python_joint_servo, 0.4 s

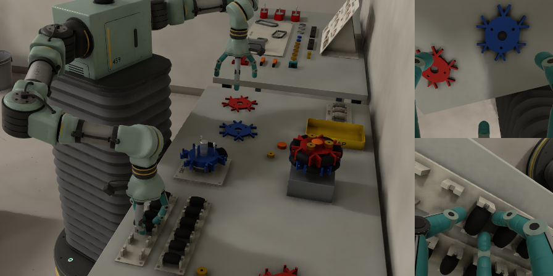R joints 80 57 -94 94 -124 93 79, 500 -364 851, 0 0 -100, -35 94 0, 34, tips 0 -34 147, 18 11 147, -18 11 147. L joints 97 64 -87 132 -120 116 -27, 361 283 1000, 0 -1 -100, 55 -84 1, 139, tips 0 78 147, 67 -39 146, -67 -39 147. Torso joints 363. Base. Camera 1157 -1076 1651, -48 72 -50, 82 57 2
right.servo_j([1.402, 0.991, -1.637, 1.633, -2.171, 1.632, 1.380])
right.gripper.move(0.034)
right.move_thumb(0.000, -0.034, 0.147)
right.move_index(0.018, 0.011, 0.147)
right.move_middle(-0.018, 0.011, 0.147)
left.servo_j([1.685, 1.114, -1.517, 2.303, -2.103, 2.020, -0.465])
left.gripper.move(0.139)
left.move_thumb(0.000, 0.078, 0.147)
left.move_index(0.067, -0.039, 0.146)
left.move_middle(-0.067, -0.039, 0.147)
torso.move(0.363)
base.move(0.000, 0.000, 0.000)

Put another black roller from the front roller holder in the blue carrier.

right.servo_j([1.403, 0.990, -1.636, 1.633, -2.172, 1.632, 1.381])
right.gripper.move(0.025)
right.move_thumb(0.000, -0.027, 0.148)
right.move_index(0.015, 0.009, 0.148)
right.move_middle(-0.015, 0.009, 0.148)
left.move_index(0.066, -0.038, 0.146)
